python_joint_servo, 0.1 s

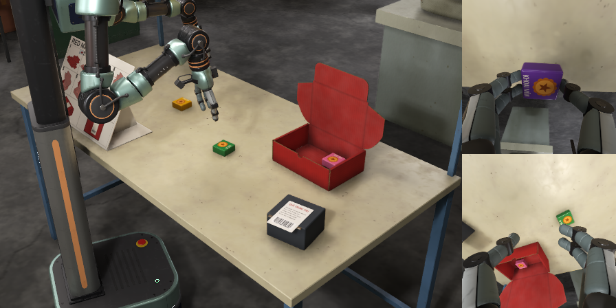R joints -17 13 135 12 -108 -81, 342 -264 221, 17 0 -99, 0 100 0, 60, tips 0 -39 145, 12 38 146, -12 38 146. L joints 16 25 67 25 -72 -83, 544 441 90, 23 2 -97, -29 96 -5, 50, tips 0 37 145, 12 -31 147, -12 -31 146. Torso joints 872. Base. Camera -159 -1780 1048, 30 80 -52, 93 -36 -3
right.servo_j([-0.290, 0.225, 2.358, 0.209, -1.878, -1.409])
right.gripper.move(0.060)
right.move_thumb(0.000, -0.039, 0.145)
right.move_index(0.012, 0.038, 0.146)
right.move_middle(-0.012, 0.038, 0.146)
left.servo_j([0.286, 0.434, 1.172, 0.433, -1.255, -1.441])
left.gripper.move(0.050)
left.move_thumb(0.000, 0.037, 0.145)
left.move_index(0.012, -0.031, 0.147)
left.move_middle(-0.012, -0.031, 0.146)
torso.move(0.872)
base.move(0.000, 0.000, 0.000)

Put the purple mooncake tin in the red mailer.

right.servo_j([-0.290, 0.226, 2.358, 0.210, -1.877, -1.409])
right.gripper.move(0.059)
right.move_thumb(0.000, -0.038, 0.145)
left.servo_j([0.081, 0.513, 1.463, 0.530, -1.187, -1.147])
left.gripper.move(0.036)
left.move_thumb(0.000, 0.020, 0.142)
left.move_index(0.012, -0.017, 0.144)
left.move_middle(-0.012, -0.017, 0.144)
